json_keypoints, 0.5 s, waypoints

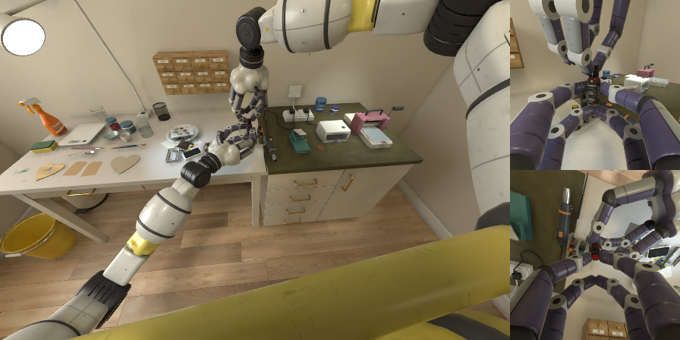R 886 -141 223, 26 5 -96, -20 98 -1, 12, tips 29 -17 234, 29 21 233, -29 10 233, -29 -9 234. L 849 -140 134, 66 -75 0, -75 -66 -1, 20, tips 29 20 233, 29 -26 235, -29 -10 233, -29 9 233. Camera 149 -17 632, 67 -15 -73, -21 -98 0
{"right": {"points": [855.3, -146.7, 338.7, 889.7, -157.0, 223.0, 883.3, -125.6, 222.8], "thumb": [28.7, -17.1, 233.9], "index": [29.5, 20.5, 233.2], "middle": [-29.5, 10.1, 233.5], "ring": [-29.5, -8.9, 233.9]}, "left": {"points": [770.3, -50.0, 134.3, 834.3, -153.5, 134.0, 864.4, -127.1, 134.3], "thumb": [29.0, 20.0, 233.0], "index": [29.5, -25.7, 235.1], "middle": [-29.5, -10.2, 233.0], "ring": [-29.5, 8.9, 233.3]}}

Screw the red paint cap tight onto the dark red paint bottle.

{"right": {"points": [855.3, -147.1, 339.1, 888.3, -151.8, 223.4, 884.4, -132.1, 223.2], "thumb": [30.0, 3.1, 224.6], "index": [27.5, -9.3, 220.3], "middle": [-29.5, -18.7, 217.8], "ring": [-29.5, 21.7, 217.2]}, "left": {"points": [769.8, -50.3, 134.1, 832.7, -155.0, 133.9, 866.4, -125.0, 134.1], "thumb": [29.0, 23.5, 233.1], "index": [29.5, -29.2, 235.4], "middle": [-29.5, -13.7, 233.2], "ring": [-29.5, 12.4, 233.5]}}
